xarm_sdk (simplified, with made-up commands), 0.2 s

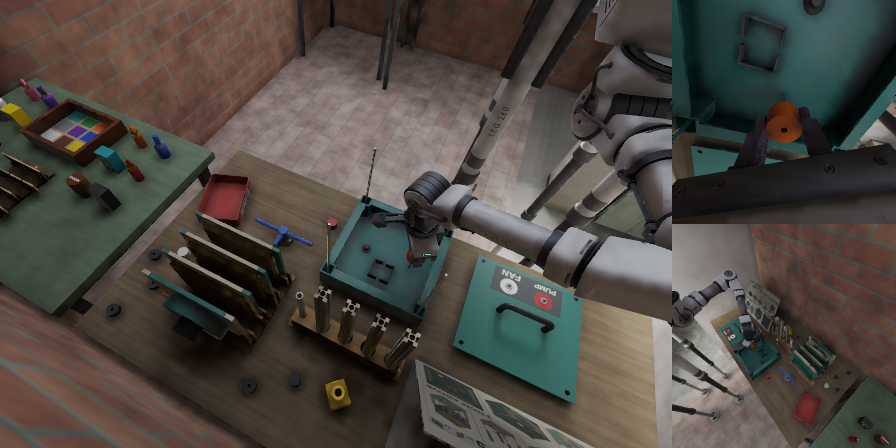R 482 -209 81, -7 12 -99, -86 -51 -1, 37. Base. Camera 889 -231 748, -50 -22 -84, -45 89 3
arm.set_servo_cartesian([481.8, -208.7, 81.1, -179.7, 7.9, -59.2])
arm.set_gripper_position(283)
base.move(0.0, 0.0, 0.0)

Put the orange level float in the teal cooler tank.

arm.set_servo_cartesian([481.8, -208.7, 75.2, -179.7, 7.9, -59.2])
arm.set_gripper_position(246)
base.move(0.2, 0.0, 0.0)
